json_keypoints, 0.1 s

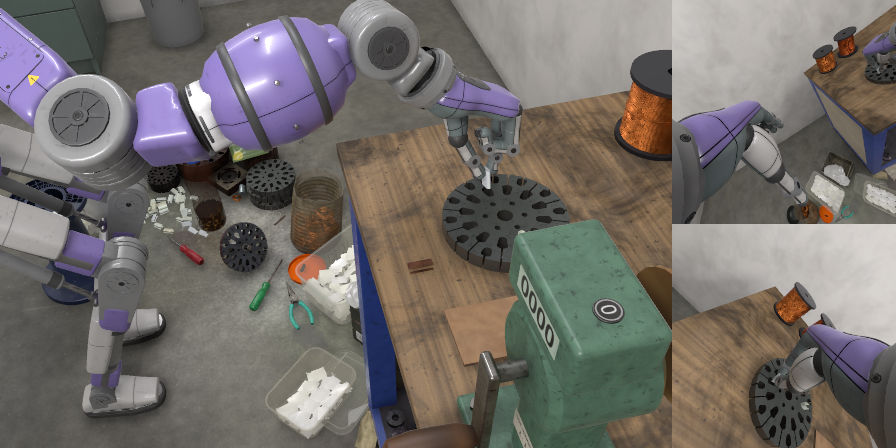R 682 -412 55, 10 -20 -98, 99 11 8, 0, tips 15 39 125, 16 55 126, 6 44 68, -10 41 61. L 481 -61 242, 0 0 -100, -100 0 0, 96, tips 15 12 123, 21 -106 124, 4 -106 125, -13 -107 122. Camera 442 -985 589, 7 70 -71, 98 -18 -8
{"right": {"points": [670.7, -389.0, 171.7, 672.5, -413.6, 53.9, 692.3, -411.4, 55.4], "thumb": [14.8, 39.0, 124.5], "index": [16.2, 54.7, 125.7], "middle": [6.2, 43.7, 68.2], "ring": [-9.9, 41.2, 60.7]}, "left": {"points": [481.4, -60.8, 361.8, 423.4, -60.9, 241.8, 539.4, -60.7, 241.8], "thumb": [15.1, 12.0, 123.1], "index": [21.1, -105.7, 124.2], "middle": [4.0, -106.2, 125.3], "ring": [-12.5, -106.9, 121.6]}}

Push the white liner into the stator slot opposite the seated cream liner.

{"right": {"points": [672.3, -389.8, 166.7, 674.3, -414.5, 48.9, 694.1, -412.3, 50.4], "thumb": [16.3, 45.2, 122.6], "index": [17.1, 48.5, 123.8], "middle": [6.1, 43.6, 68.8], "ring": [-9.9, 41.3, 60.6]}, "left": {"points": [481.5, -60.7, 361.7, 423.4, -60.9, 241.7, 539.4, -60.7, 241.7]}}
